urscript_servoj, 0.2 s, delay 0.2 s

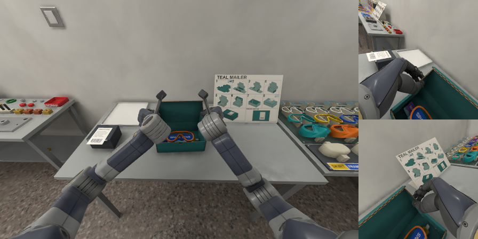R joints 18 48 -46 106 -12 -94 108, 608 -143 181, 74 33 -59, 44 -90 5, 0, tips 18 38 124, 24 54 126, 7 50 124, -10 43 56, -22 42 51. L joints 15 58 -59 101 -8 -101 124, 604 88 182, 75 -32 -58, -42 -91 -4, 0, tips 18 -37 124, 26 -52 126, 6 -48 124, -10 -43 56, -22 -42 51. Torso joints 415. Base. Head -2 38. Camera 119 -3 539, 78 -3 -62, -4 -100 0
servoj([0.3206, 0.8319, -0.8116, 1.8498, -0.2023, -1.6411, 1.8881]) # right
rq_move(255) # right
set_thumb([0.018, 0.038, 0.124]) # right
set_index([0.024, 0.054, 0.126]) # right
set_middle([0.007, 0.050, 0.124]) # right
set_ring([-0.010, 0.043, 0.056]) # right
set_little([-0.022, 0.042, 0.051]) # right
servoj([0.2592, 1.0060, -1.0243, 1.7712, -0.1339, -1.7673, 2.1625]) # left
rq_move(255) # left
set_thumb([0.018, -0.037, 0.124]) # left
set_index([0.026, -0.052, 0.126]) # left
set_middle([0.006, -0.048, 0.124]) # left
set_ring([-0.010, -0.043, 0.056]) # left
set_little([-0.022, -0.042, 0.051]) # left
set_torso([0.415])
set_base([0.000, 0.000, 0.0000])
set_head([-0.0394, 0.6719])

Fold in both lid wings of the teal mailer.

servoj([0.4570, 0.5637, -0.9910, 1.9702, -0.4325, -1.4340, 1.9644]) # right
set_thumb([0.017, 0.058, 0.116]) # right
set_index([0.021, 0.041, 0.121]) # right
set_middle([0.005, 0.043, 0.121]) # right
set_ring([-0.010, 0.043, 0.055]) # right
servoj([0.3700, 0.8245, -1.2331, 1.8893, -0.3587, -1.6693, 2.2795]) # left
set_thumb([0.015, -0.058, 0.116]) # left
set_index([0.020, -0.040, 0.121]) # left
set_middle([0.006, -0.045, 0.123]) # left
set_little([-0.021, -0.042, 0.051]) # left
set_base([0.000, 0.000, -0.0001])
